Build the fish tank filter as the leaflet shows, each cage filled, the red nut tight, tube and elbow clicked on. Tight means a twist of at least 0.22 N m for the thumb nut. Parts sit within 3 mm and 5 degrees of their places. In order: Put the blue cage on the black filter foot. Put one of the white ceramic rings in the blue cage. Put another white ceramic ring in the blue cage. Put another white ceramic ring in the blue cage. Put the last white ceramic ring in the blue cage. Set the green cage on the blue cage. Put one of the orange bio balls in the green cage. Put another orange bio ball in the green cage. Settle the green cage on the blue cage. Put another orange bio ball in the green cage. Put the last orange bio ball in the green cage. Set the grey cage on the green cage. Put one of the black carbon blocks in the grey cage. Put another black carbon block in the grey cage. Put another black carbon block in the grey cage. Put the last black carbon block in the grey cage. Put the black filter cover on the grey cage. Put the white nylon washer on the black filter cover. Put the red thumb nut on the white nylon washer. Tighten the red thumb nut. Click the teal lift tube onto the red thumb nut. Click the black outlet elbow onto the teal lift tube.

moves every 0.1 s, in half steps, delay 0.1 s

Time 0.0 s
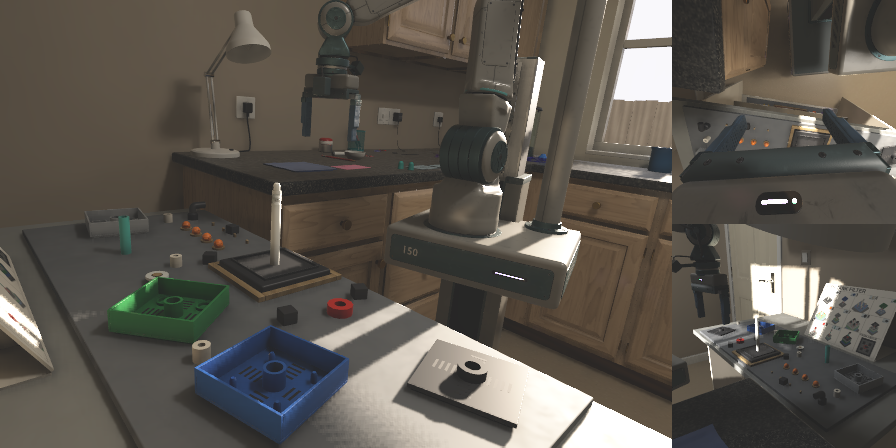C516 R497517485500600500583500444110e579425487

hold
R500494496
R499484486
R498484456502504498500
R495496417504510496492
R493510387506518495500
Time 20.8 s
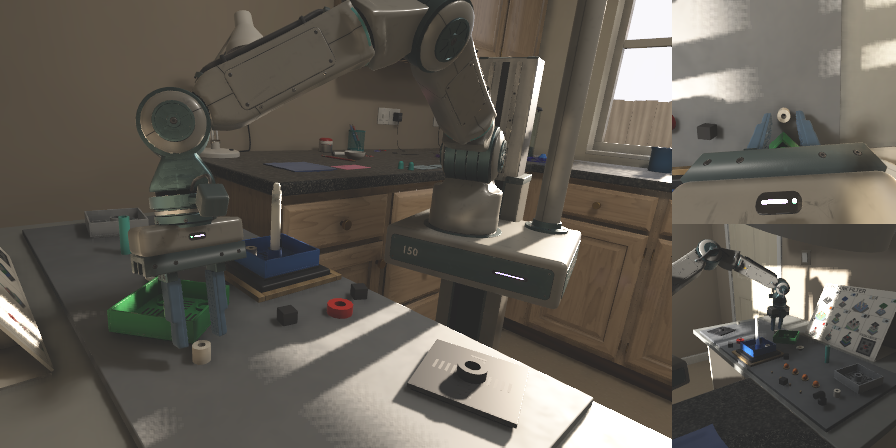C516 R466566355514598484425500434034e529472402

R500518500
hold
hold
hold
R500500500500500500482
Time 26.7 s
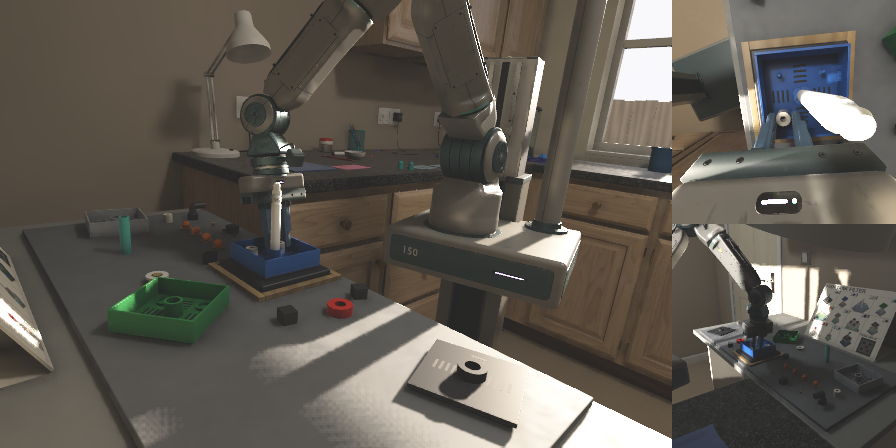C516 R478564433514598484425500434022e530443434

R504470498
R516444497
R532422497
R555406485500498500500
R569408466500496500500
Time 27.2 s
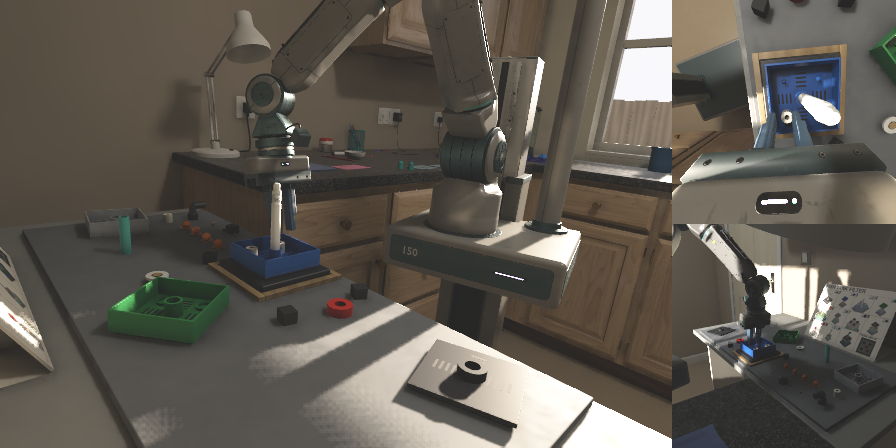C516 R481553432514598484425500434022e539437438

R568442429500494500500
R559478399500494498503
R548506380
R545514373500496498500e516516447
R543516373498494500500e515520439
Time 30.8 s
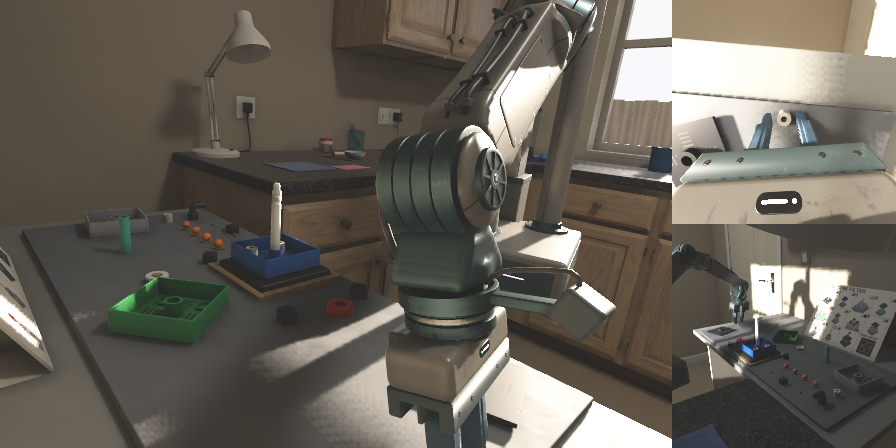C516 R528570313516598486438499422034e562474389

hold
hold
R500498502500500500495
hold
hold
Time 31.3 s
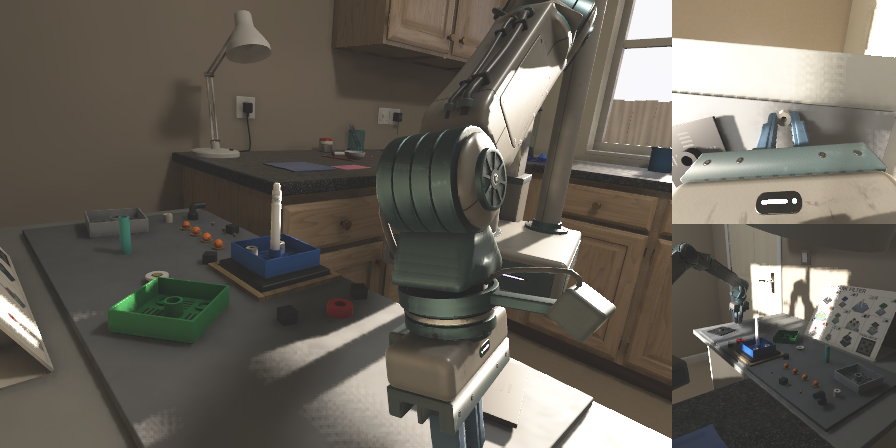C516 R528569314516598486438499422019e562474389

hold
R500490500
R498478504500498500500
R486464525500494500500
R472460552500488500500
R453464582500474500500
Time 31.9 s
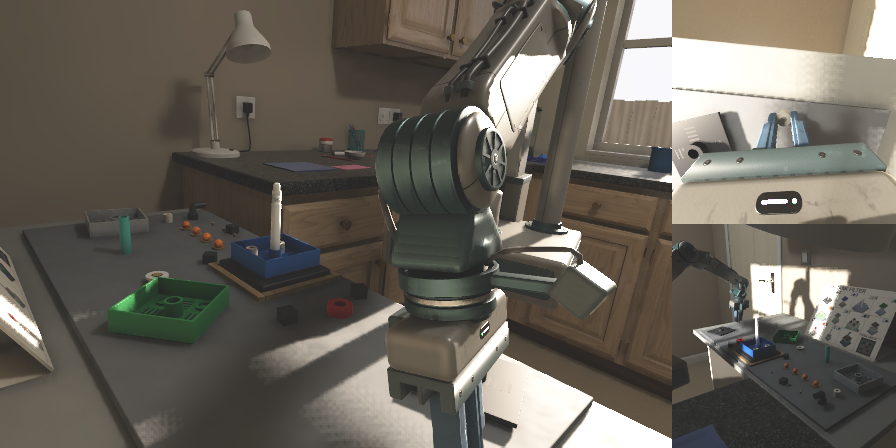C516 R527566315516598486439499421019e561471390

R443474604500460500500
R438480615502452500500
R436482617502450500500
R436482617502448500500
R436484617502446500500
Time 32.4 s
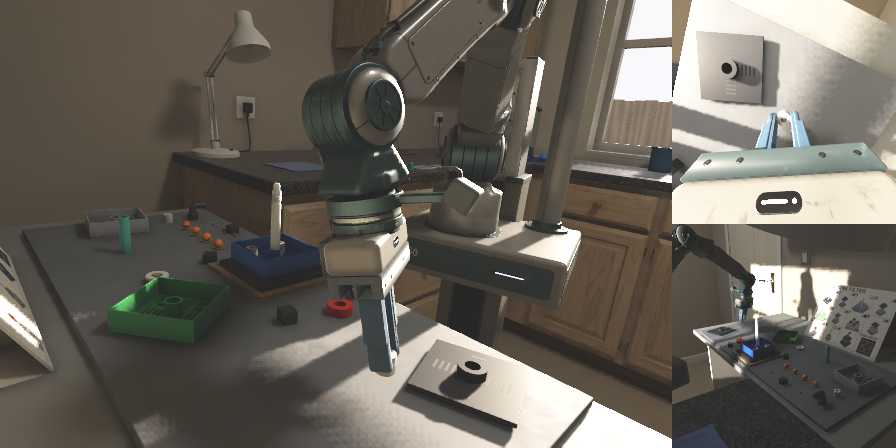C516 R513558341520598492469499405019e553457403

R436482619502446500500
R436482619502448500500e468472544
R436482619500448500500e472474544
R436484617500448500500
R436484617502448500500
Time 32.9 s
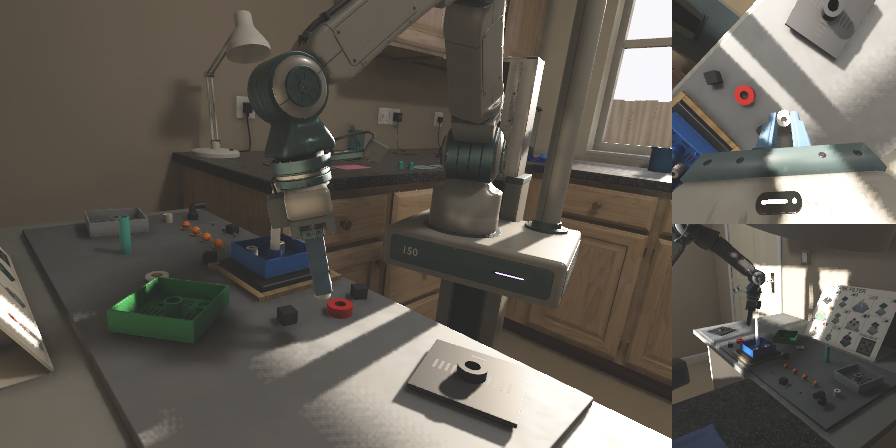C516 R497554373521598503516500401019e544448415

R436484617502448500500
R436486617502448500500
R438494613502452500500
R450514590502464500500
R465534563500478500500
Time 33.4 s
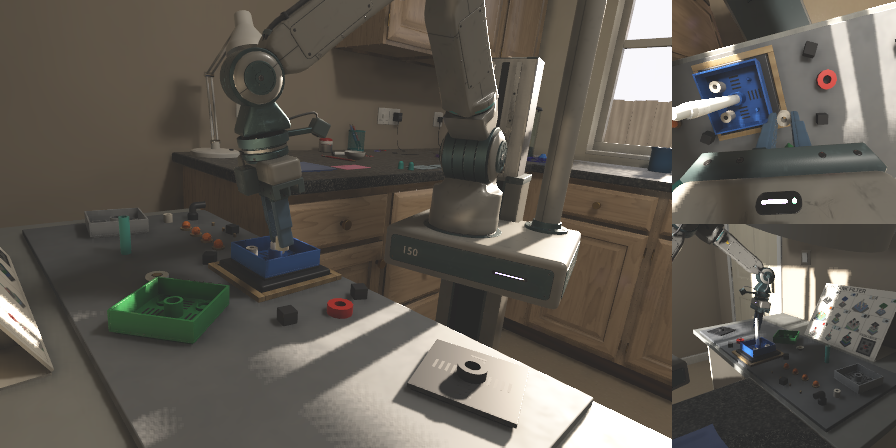C516 R481551403517598513558500419019e537443427

R481538531500490500500
R493530511
R500516500
hold
hold
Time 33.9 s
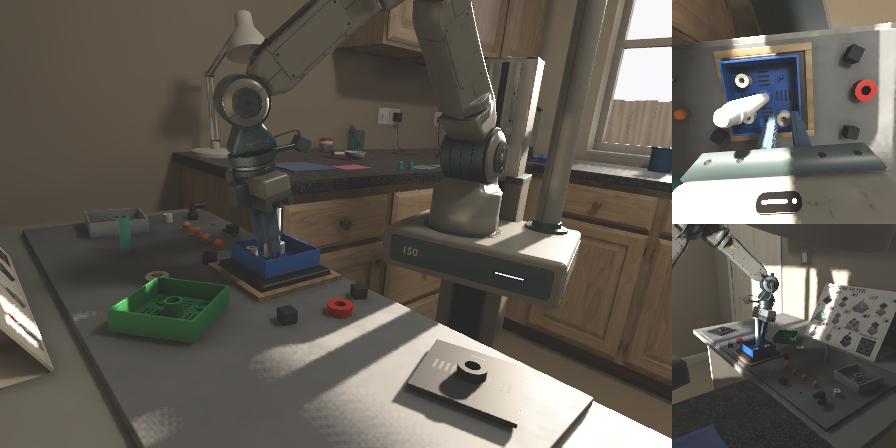C516 R477558412516598515566500425019e531446428

hold
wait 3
R502504500
R502508502
R502514502
R500518500
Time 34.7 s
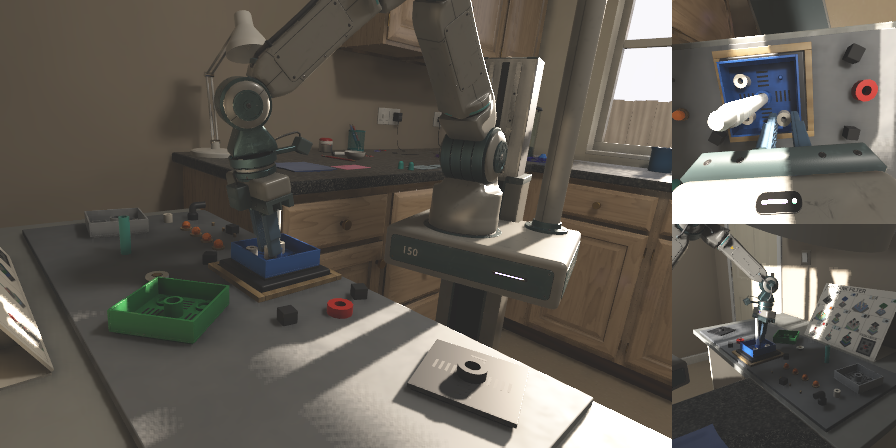C516 R477559412516598515566500425019e531446428

R500520500
R500518500
R500512500
R500506500
hold
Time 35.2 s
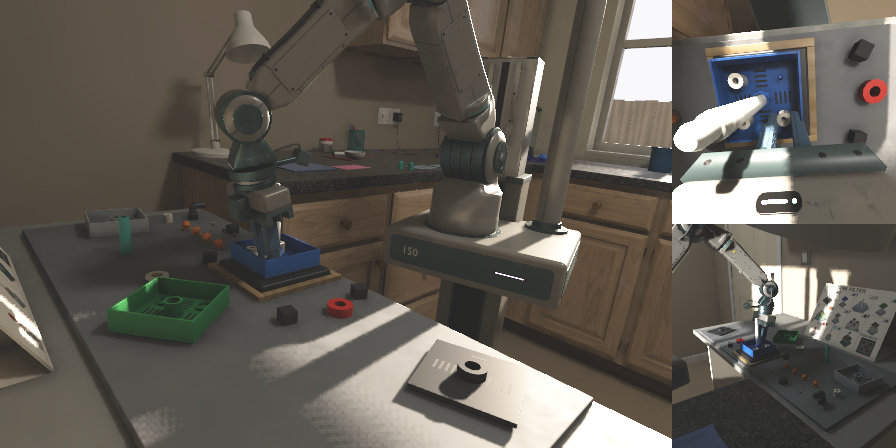C516 R477563412516598515566500425019e530448426

R500502500
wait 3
R500502500500500500510
R500502500500500500503
hold
hold
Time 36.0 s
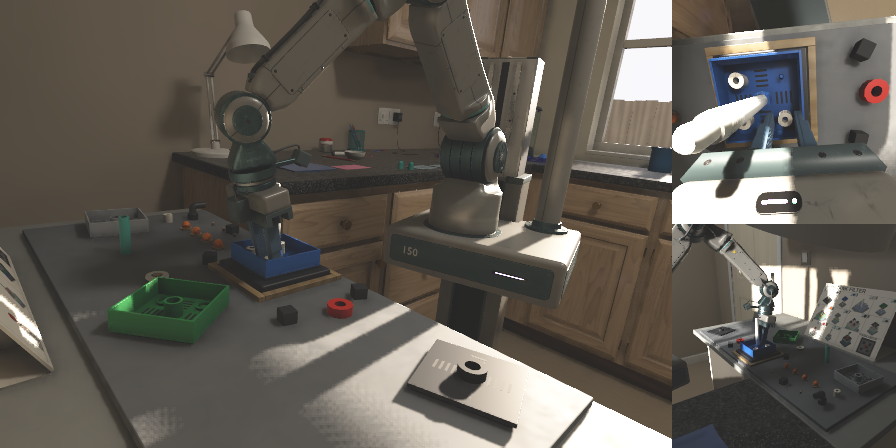C516 R477563412516598515566500425024e529448426

hold
hold
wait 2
R500490500
R498476502
R491456507500498500500
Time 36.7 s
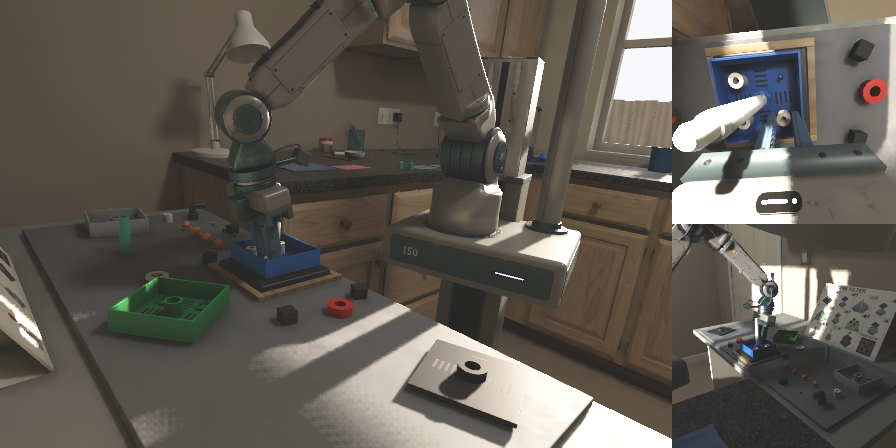C516 R477562412516598515566500425022e530448426

R480444520500496500500
R453460552500490500500
R427484580500484500503
R412498597500478500500
R409500599500476500504
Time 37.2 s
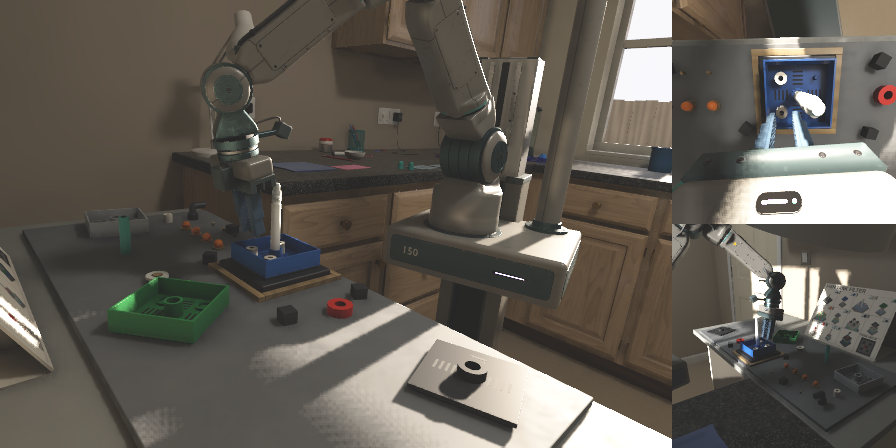C516 R466554424515598516573500431025e528445433

R409500599502474502500
R407502599502474502500e448526528
R409502599500474500500
R409500599500474500503
R409500599500474502500
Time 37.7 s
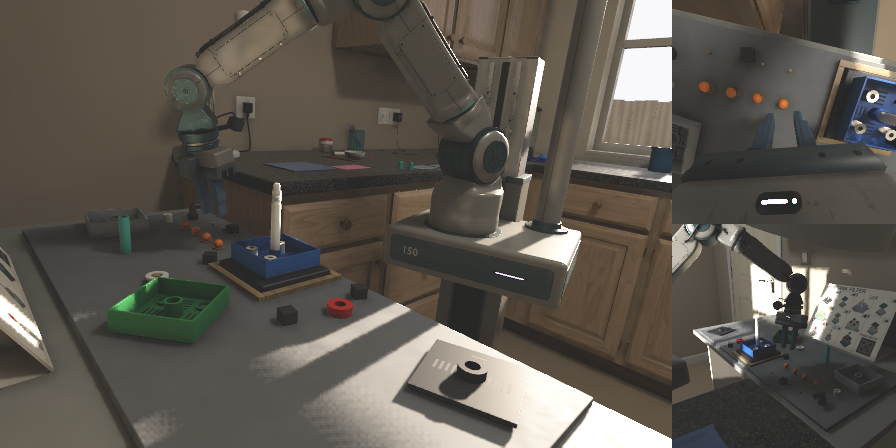C516 R443554451511597520587500450030e514451441

R409502599500474502500
R409502599500474502500
R409502599500474502504
R409500599502474502500
R412504595502474500500
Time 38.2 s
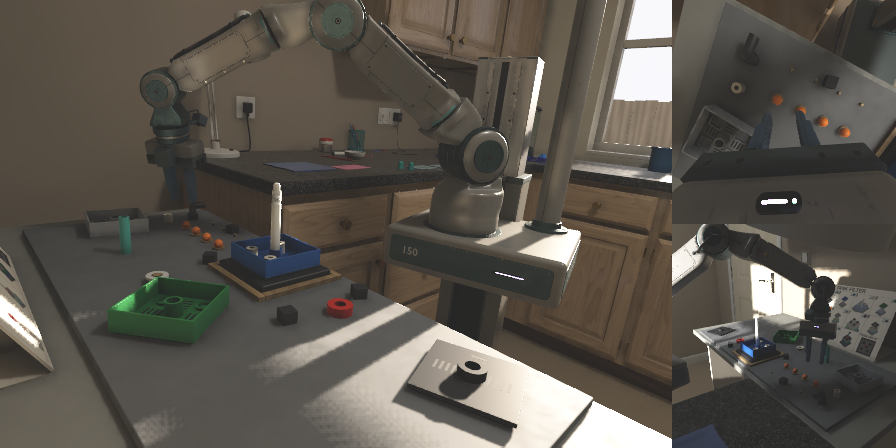C516 R419554477506597522596500472034e499462455

R425524580500478500500
R445542560500486502500
R469544532500492502500
R489534509
R500520500
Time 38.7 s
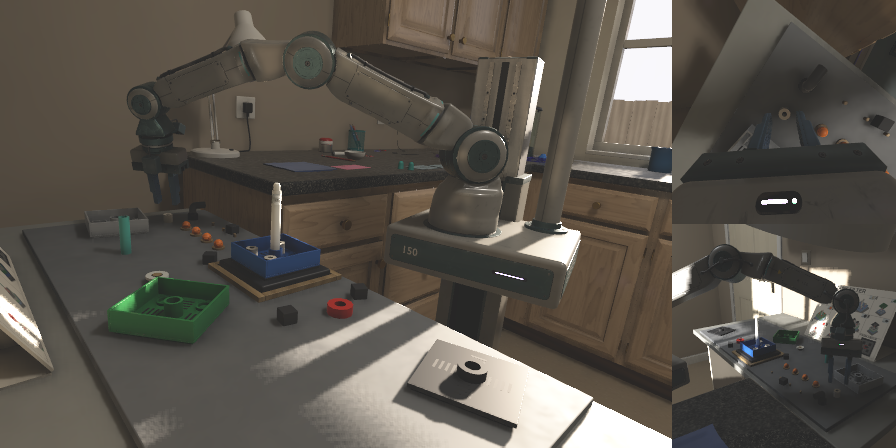C516 R405561493503597523599500486034e487479468

hold
hold
hold
hold
R500506498
R500514498
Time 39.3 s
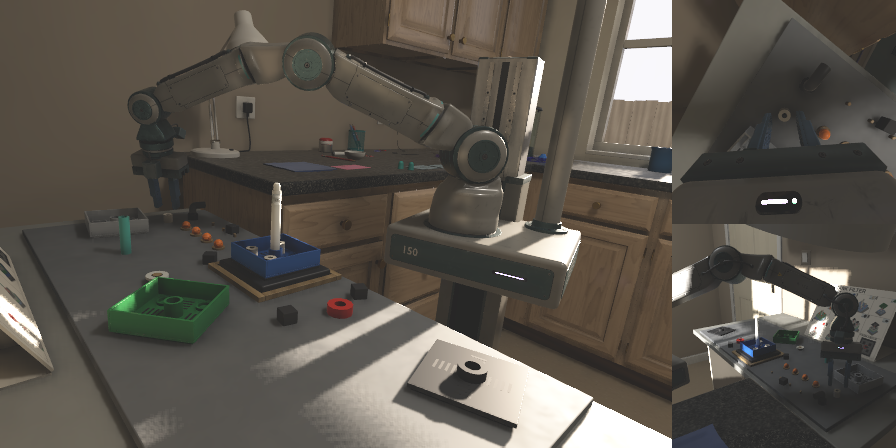C516 R405563493503597523599501486034e487480468

R500524498
R500526498
R500524498
R500516498
R502508500
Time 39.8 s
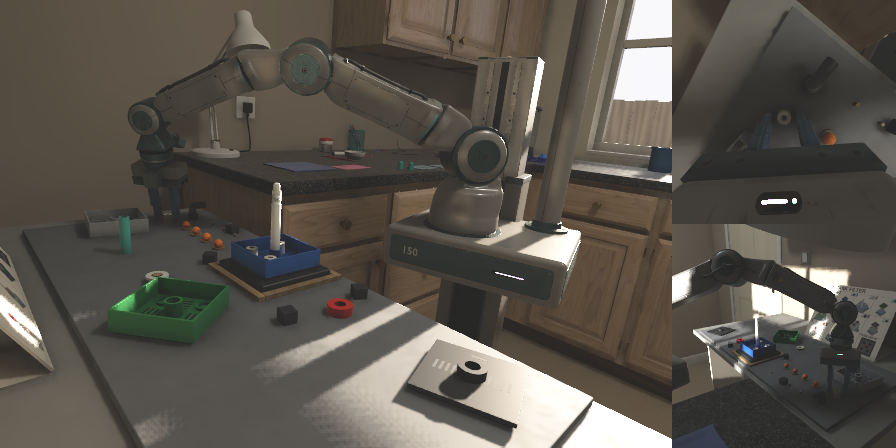C516 R405569492503597523599500486034e486482467

hold
hold
R500500500500500500481
hold
hold
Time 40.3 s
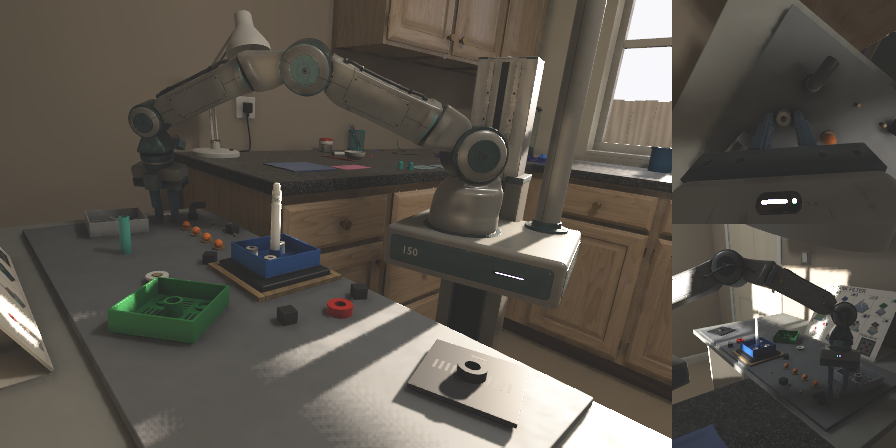C516 R405569492503597523599501486018e486482467

hold
hold
R500500500500500500495
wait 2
R500484500
R506468497
R532454479500496500500
R564452455500490500500
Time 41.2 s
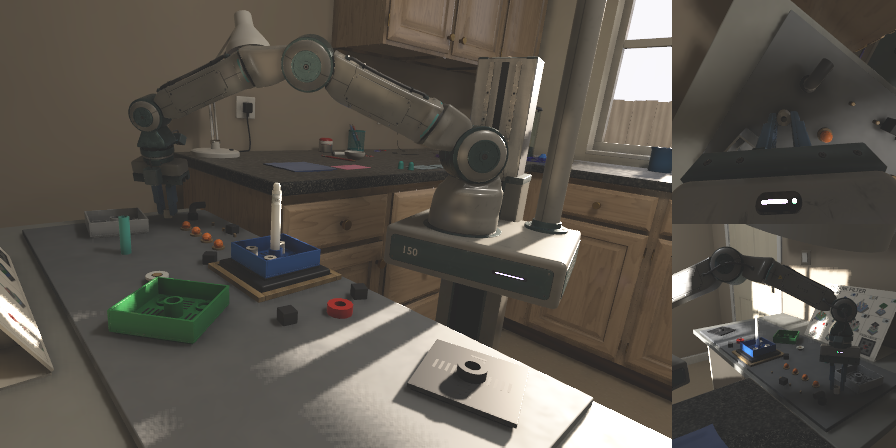C516 R406565492503597523599501486019e486480467

R590452437500482500500e572392450
R602460430500474500500
R606464429500470498500
R608466427500470498500
R608466427500470498500
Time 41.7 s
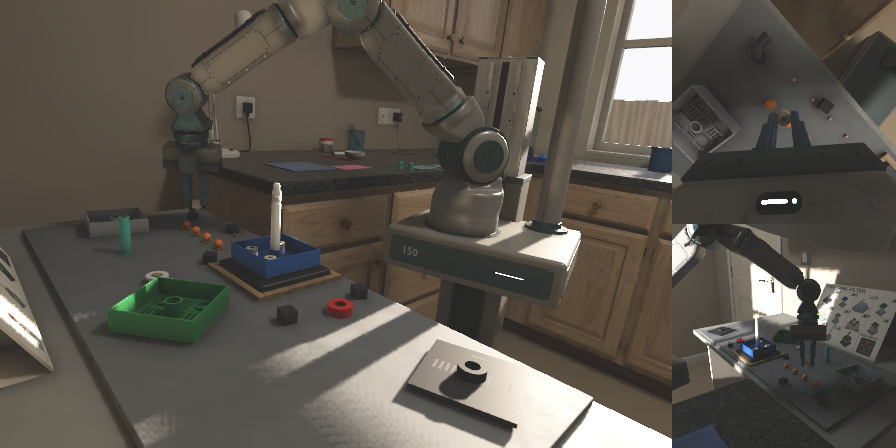C516 R430555475498597523600501506019e505455457

R606468427500470498500
R606468429500470498500
R606468429500470500500
R608466427500470500500
R606468427500470498500
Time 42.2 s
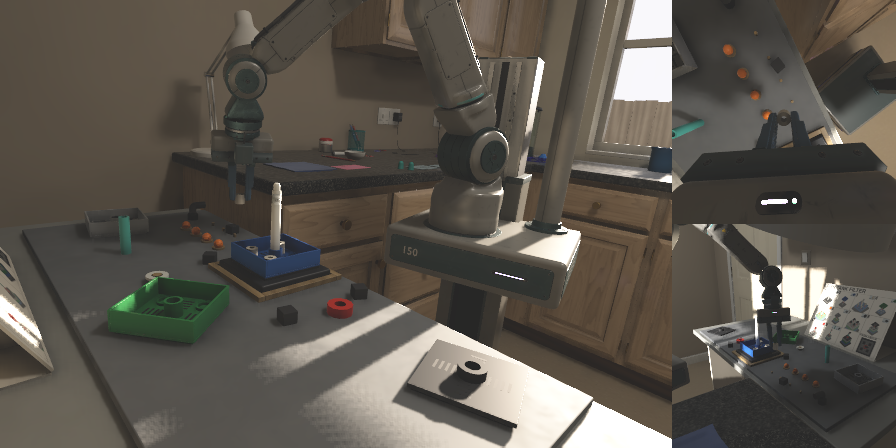C516 R458546456491597521594501533019e529437453

R605472424500470498500
R603480422500470498500
R598498414500468498500
R582522411500470498500
R549556416500476500500
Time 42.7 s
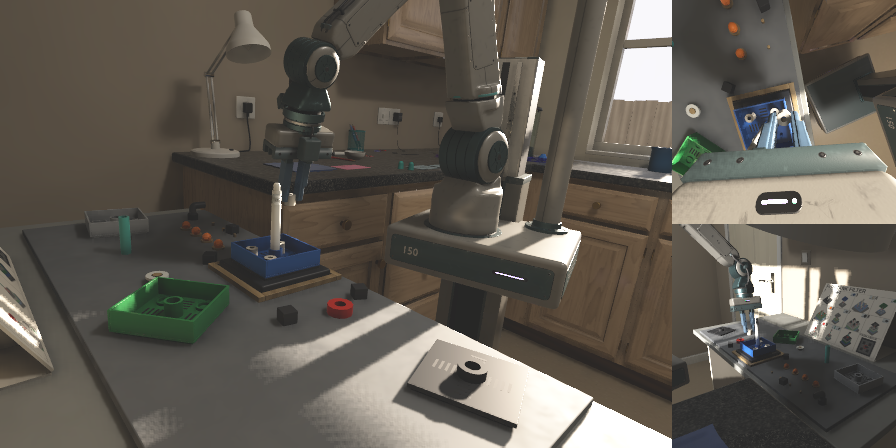C516 R486543432486597518580500560019e551428455

R518580429500484500500
R502572454498490498500
R498546476
R499518494
R500506498
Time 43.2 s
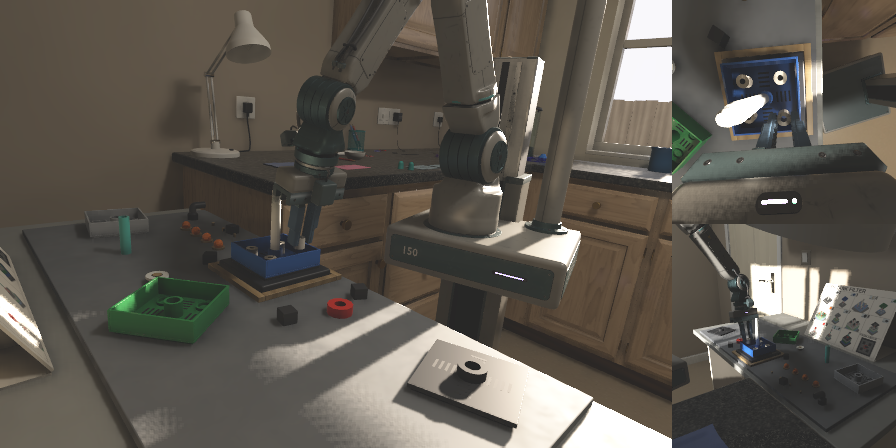C516 R488558421485598516575500566019e543433444

hold
hold
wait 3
R500504500
R500508500
R500516500
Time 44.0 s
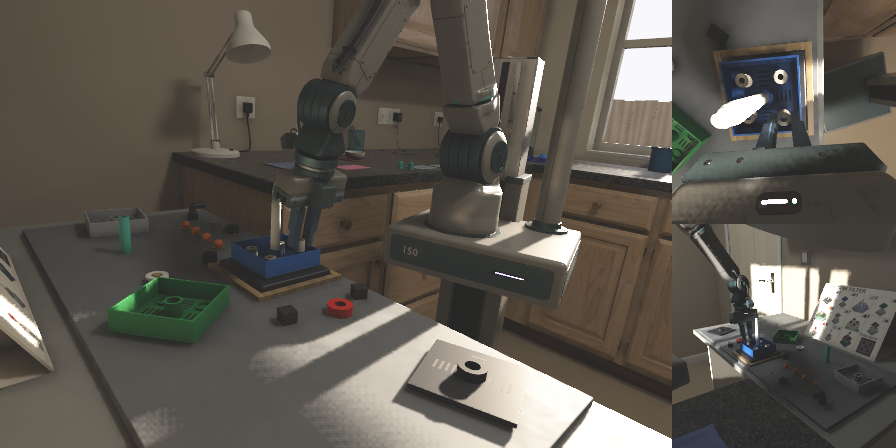C516 R488558421485598516575500566019e543433444

R500520500
R500522500
R500518500
R500514502
R500508500
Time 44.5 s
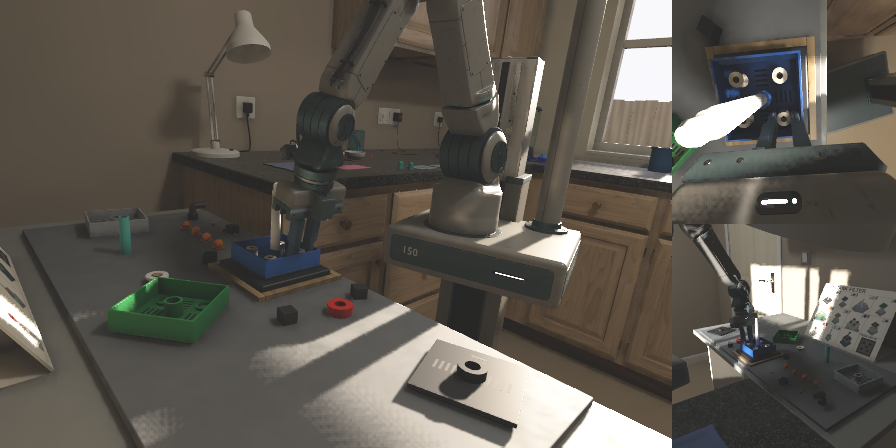C516 R488563421485598516575500566019e540435441

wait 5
R500500500
hold
hold
hold
R500500500500500500510
R500500500500500500504
hold
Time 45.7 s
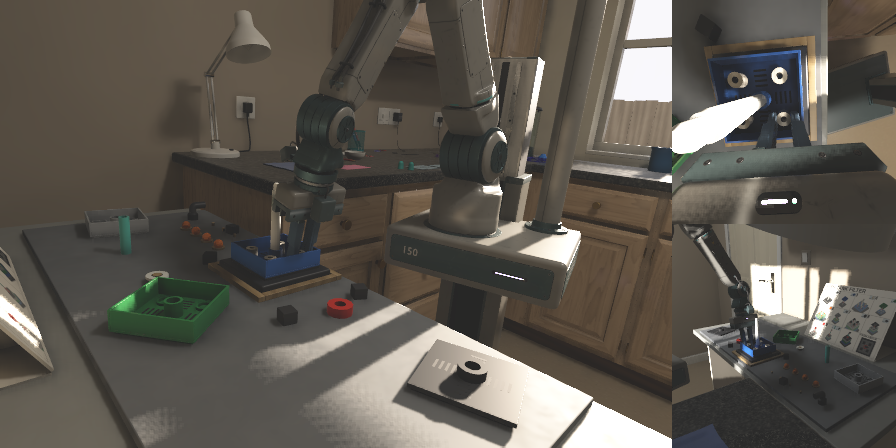C516 R488563421485598516575500566024e540435441

hold
hold
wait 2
R500490500
R498478498
R489460487502500502500
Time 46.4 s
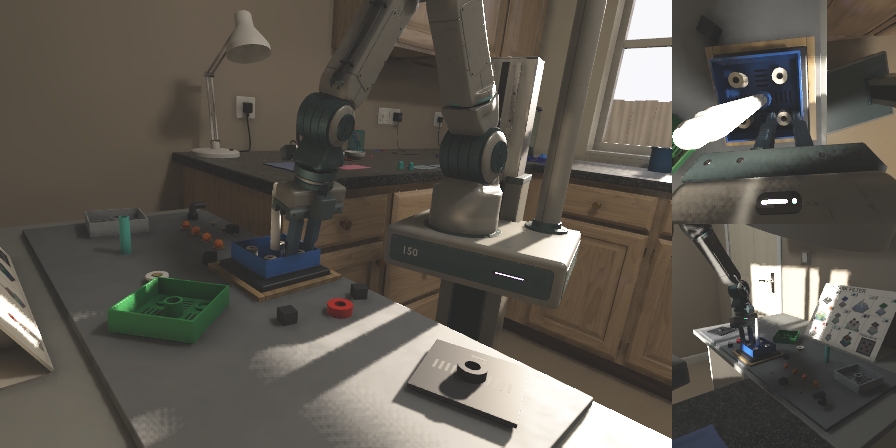C516 R488562421485598516575500566022e540435441

R476450470504500502503
R451462440507500507500
R429482414513500511506
R416498399517500513500
R414500396517500515505
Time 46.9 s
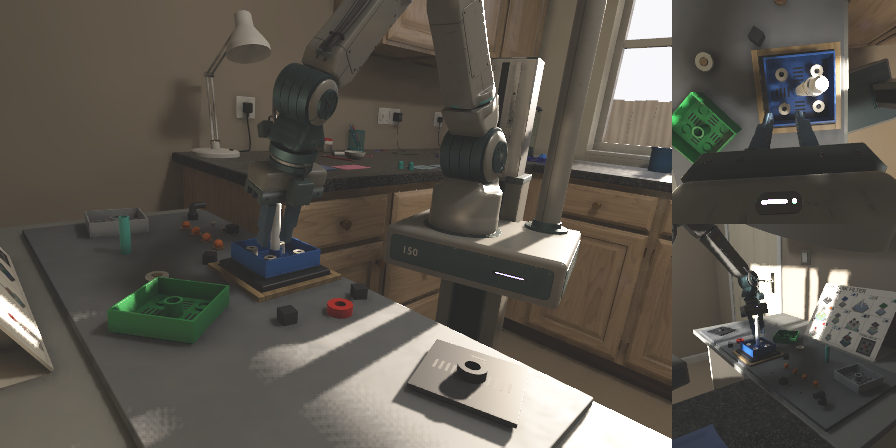C516 R476554407480595523575500566031e540437437

R414500398515500515500
R416502399515500515500
R420508403513500515500
R429512414511498513500
R454522448
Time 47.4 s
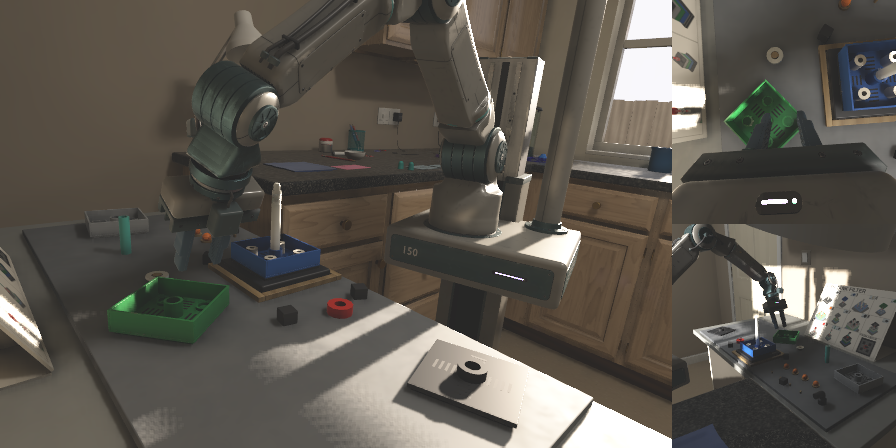C516 R454554381468588536575500566036e529457415

R482528480502500504500
R496518498
R500506500
hold
hold
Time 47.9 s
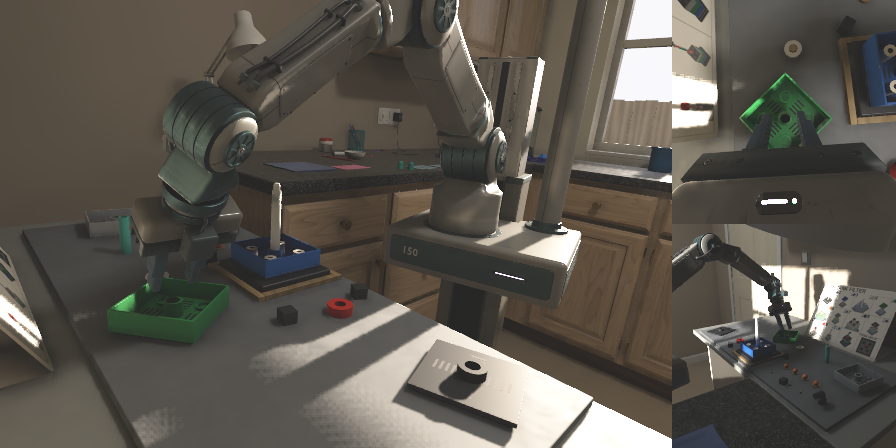C516 R450558377466586537575501566036e526466409

hold
R500510500
R500522500
R500534502
R500538500
R500534500
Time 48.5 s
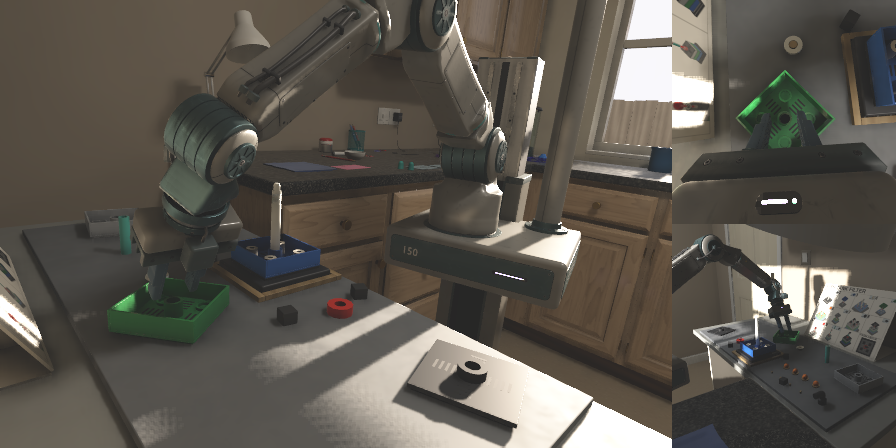C516 R450562377466586537575501566036e525468408

R500522500
R502512500
hold
R500500500
R500498500500500500480
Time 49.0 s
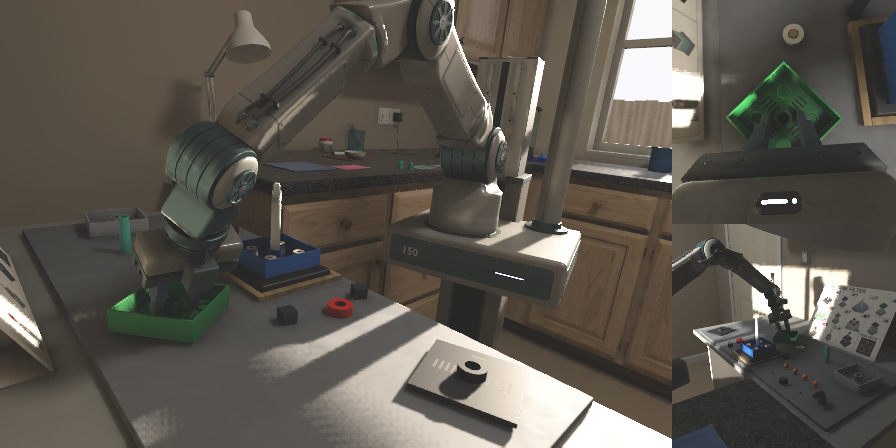C516 R450568377466586537575501566036e524470407

hold
R500500500
hold
hold
R500500500500500500492
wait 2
R500482502
R503462508500502500500
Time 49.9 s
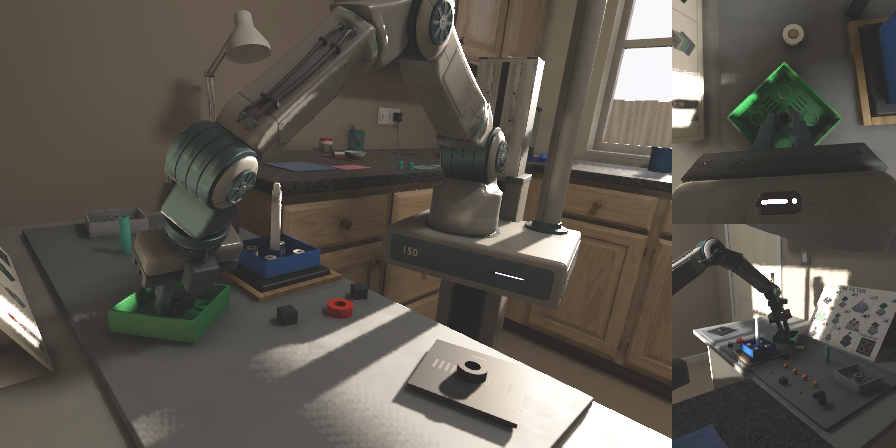C516 R450567377466586537575501566023e524470407

R513432531500514500500
R527412556500526500500
R534400573500534500500
R538398579502540500500
R537400581502542498500
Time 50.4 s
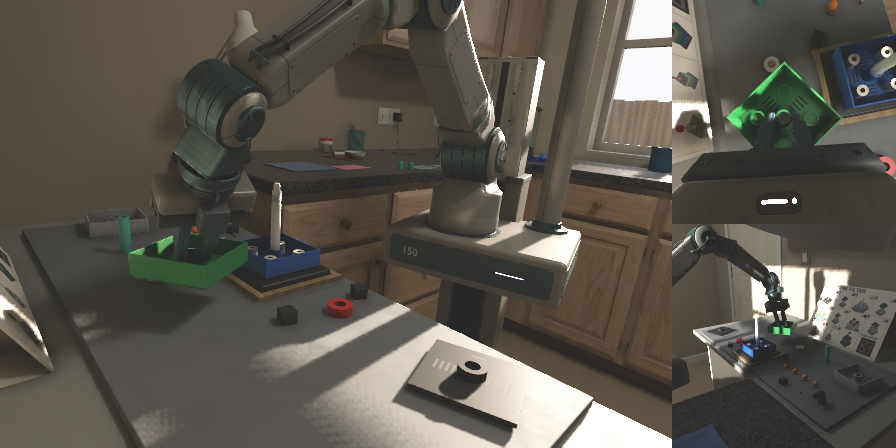C516 R455550387472587541584502554023e529457414

R539400584500542498500
R543404588500542500500
R549414590502542500500
R559446589502540498500
R565480584500536498500
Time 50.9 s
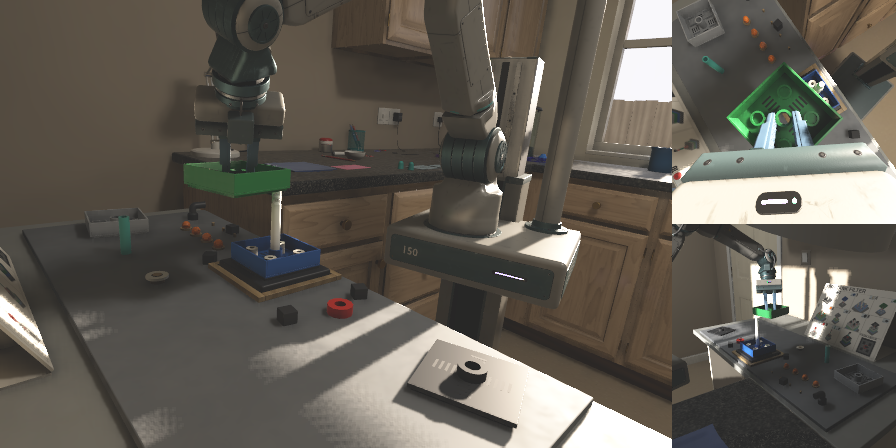C516 R466526408489587548598502520023e538442429

R553506563500524498500
R533518537
R515516515
hold
R502500500
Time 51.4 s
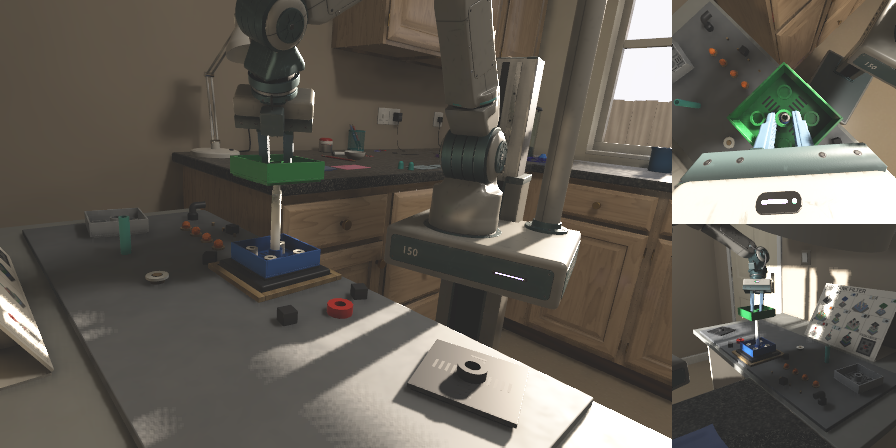C516 R478526422498587549600500503023e544435437

R500500500
hold
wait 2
R500504500502502500500
R498508502
R498516502
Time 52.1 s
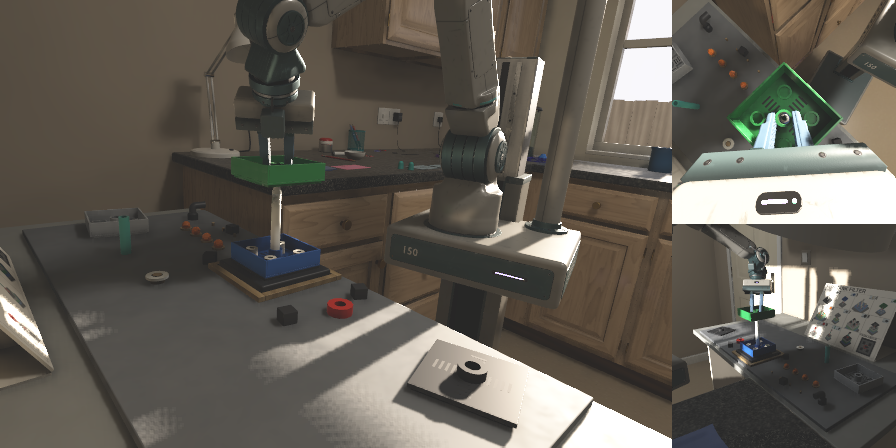C516 R478527422499587550600501502023e544436437

R500526502
R500540500
R500554498
R500568500e484522471
R500580500e481526464
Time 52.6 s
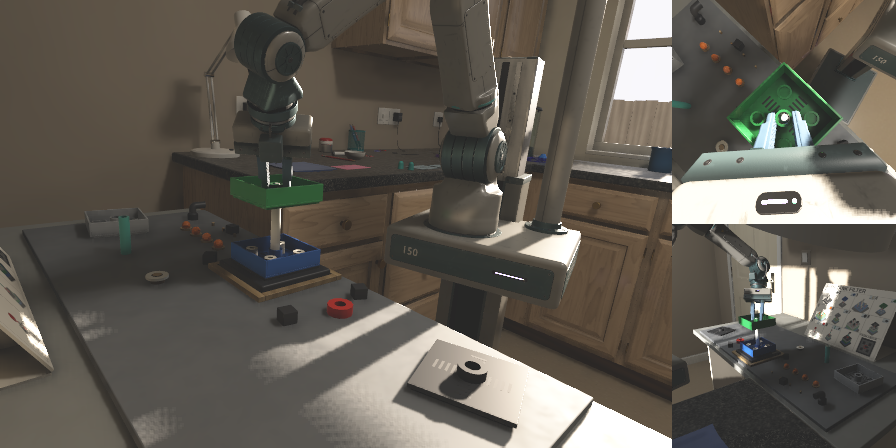C516 R477539422499586550600500502023e540439432

R500580500
R500570498
R500550500
R500532500
R500518500
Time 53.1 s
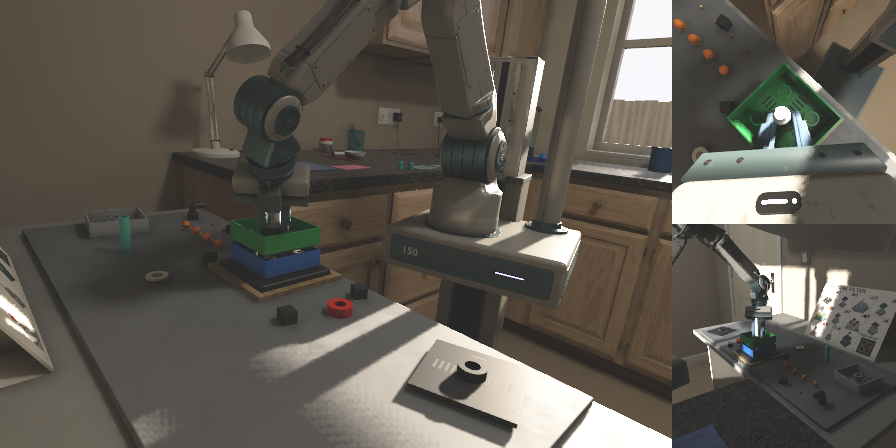C516 R477554422499586550600500502023e536445426

R500508500
R500502500
hold
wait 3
R500502500500500498510
R500502500500500498507
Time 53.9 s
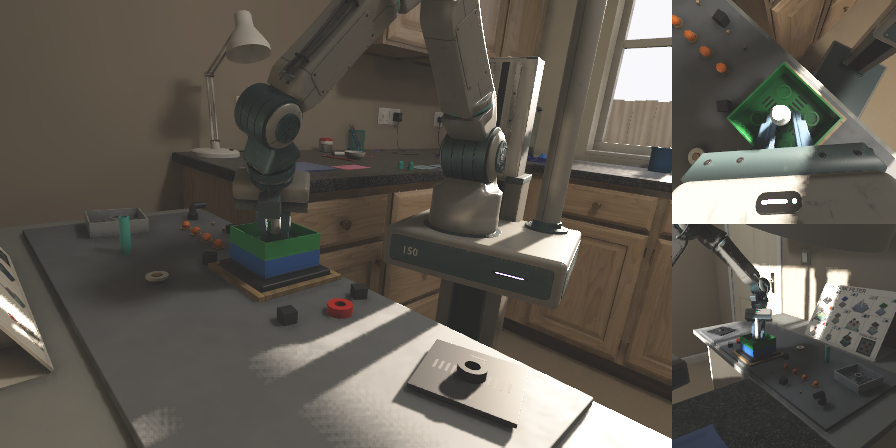C516 R477556422498587550600501502023e535446425

hold
hold
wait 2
R500490500
R500476502
R501450508
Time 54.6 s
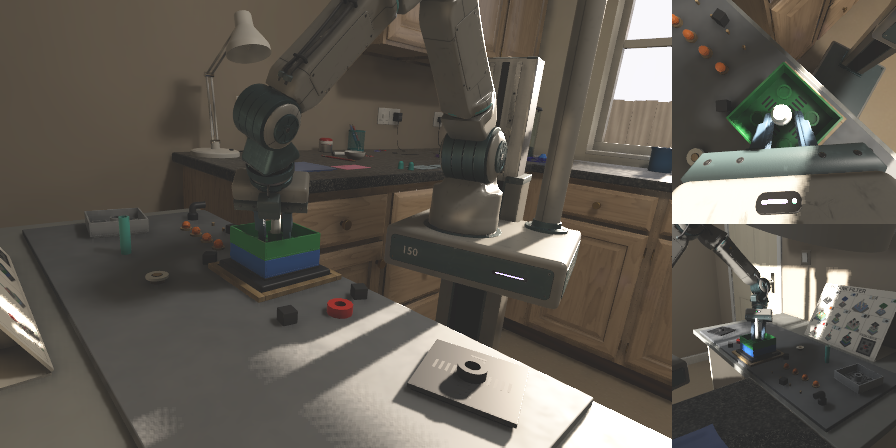C516 R477555422499587550600500502030e535446425

R500428518498500500500
R499408538492500501500
R491404555488500501500
R472428568484500499500
R448470568484500499500
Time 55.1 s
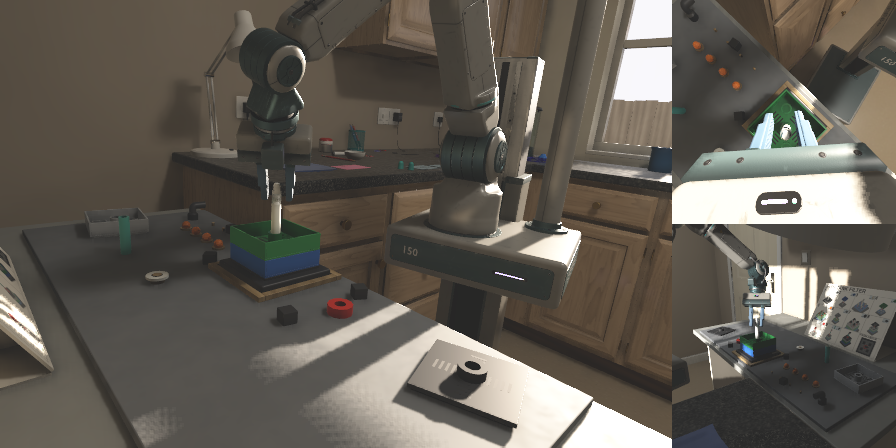C516 R477536429498589546600501502030e542436438

R425526558484500499500
R416568547482498500503
R412590543482498500500
R412592543482500500500
R421588538486500501500
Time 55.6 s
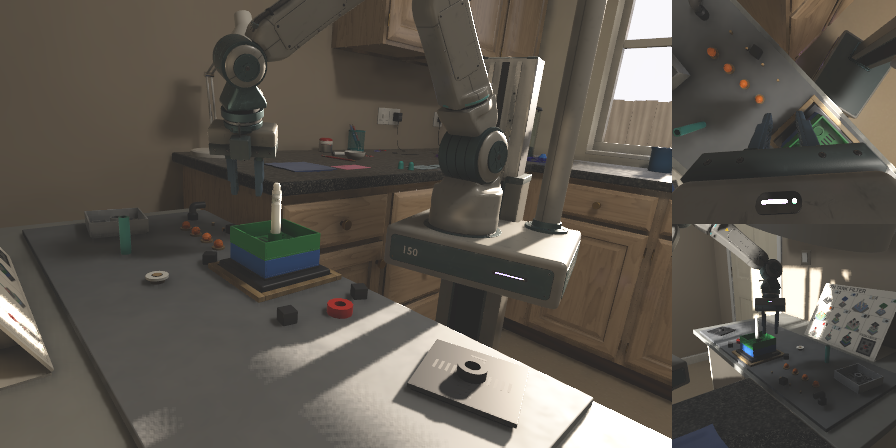C516 R459544444499595531600500503033e530439444

R435582529488500501500
R463564515
R486542505
R500520498
hold
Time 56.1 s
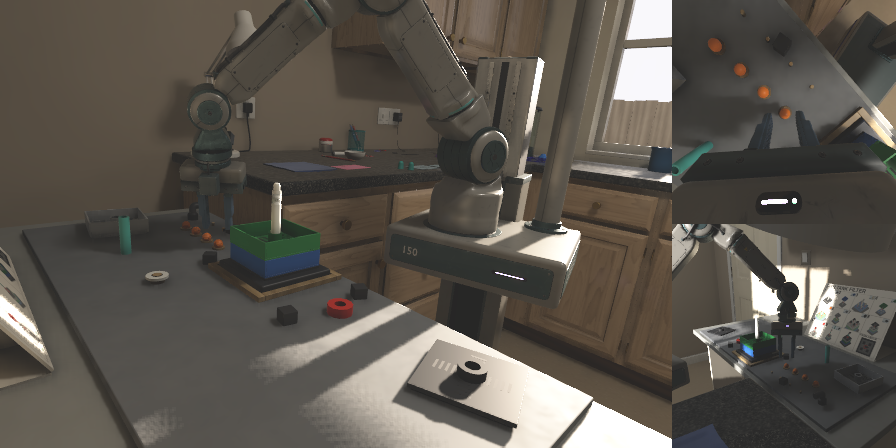C516 R446562451499597524600500502033e514449445

R500502500
hold
hold
hold
R500508500
R500516500
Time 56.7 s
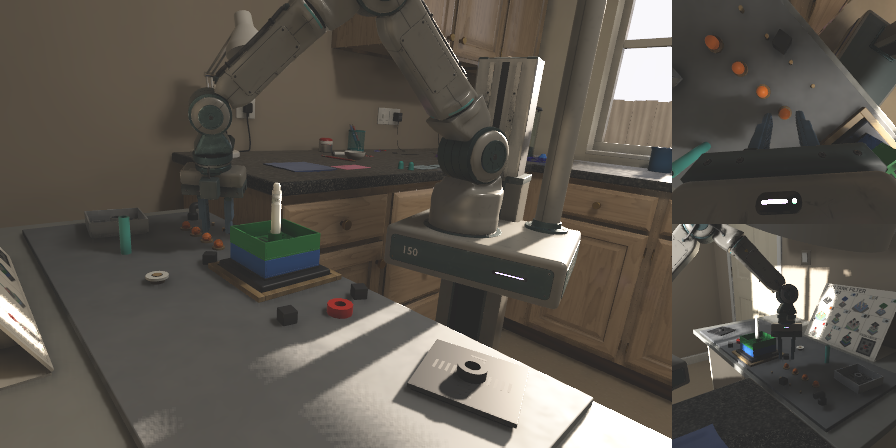C516 R446563451499597523600501503033e514450445

R500528500
R500532500
R500528500
R500518500
R500510500
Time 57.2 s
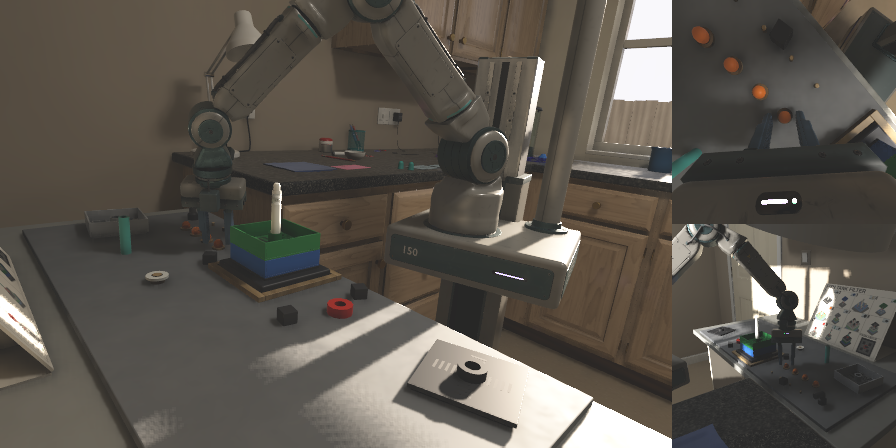C516 R446569451499597524600501503033e511453443

hold
hold
R500498500498500500482
hold
hold
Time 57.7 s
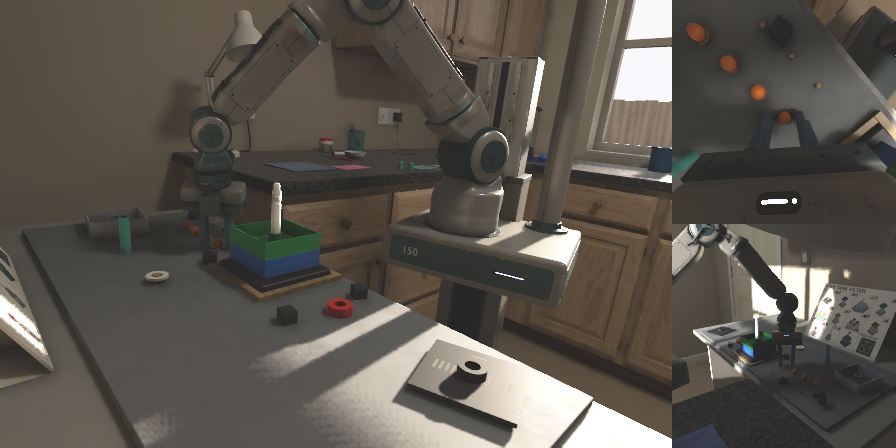C516 R446570451499597523600501503027e511453444

hold
hold
R500500500500500500496
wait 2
R500488500
R502472498500498500500
R507442489500490500500
R514420473500482500500
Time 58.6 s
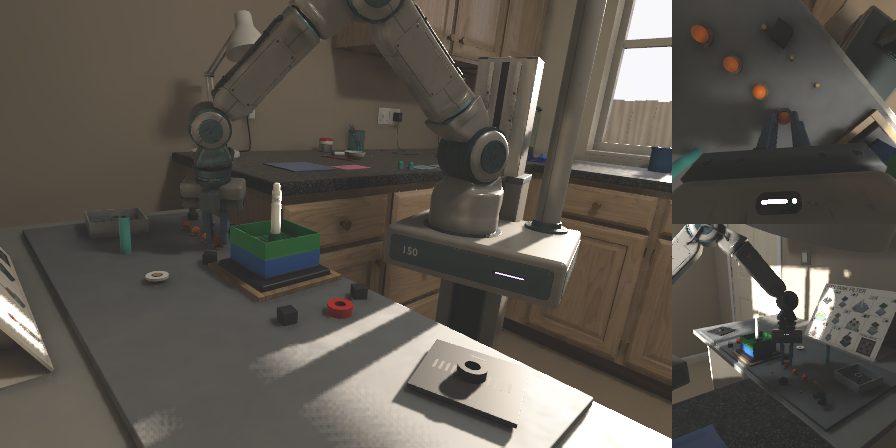C516 R446568451499597523600501503018e512452444

R529414442500470500500
R545426415502458500500
R555442396502454500500
R559454391500452498500
R567468393500452498500
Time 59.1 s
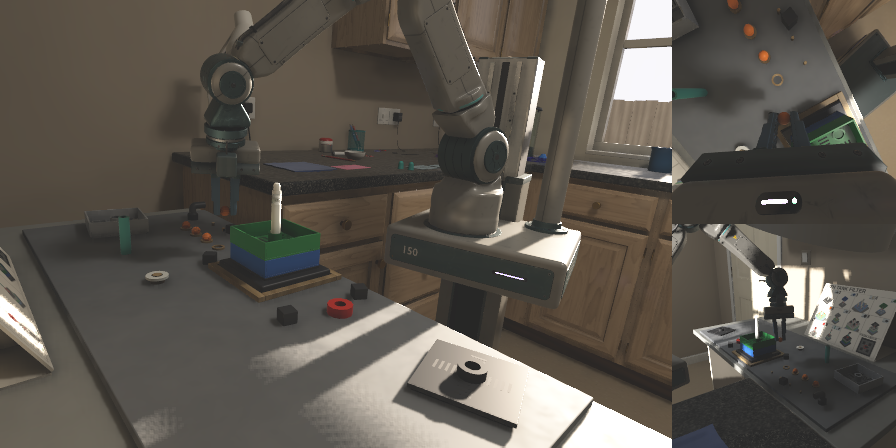C516 R454549434492597522595501532018e527441444

R577480400500454500500
R584504429500462500500
R582528461498470500500e539486493
R555536487498484498500
R528528496
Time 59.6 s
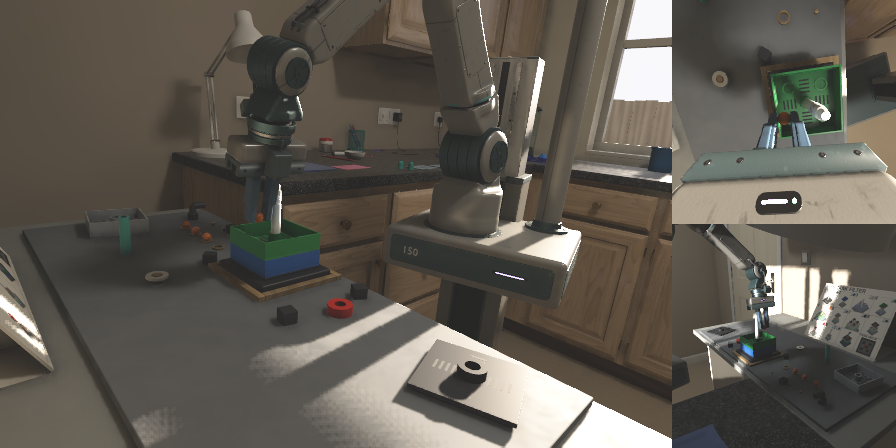C516 R473547412485597517577501564017e539435442

R508516501
R502506500500500500500
hold
hold
hold
